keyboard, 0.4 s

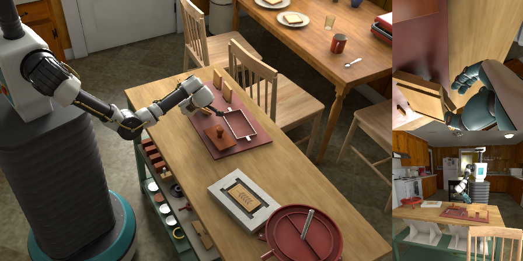R -10 1155 1374, 4 36 93, -62 74 -26, 36, tips 15 21 125, 23 72 125, 7 72 125, -10 40 66, -22 39 60. Base. Camera 1244, 0 69 72, 100 -1 0

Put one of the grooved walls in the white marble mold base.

> d9 f9 w5
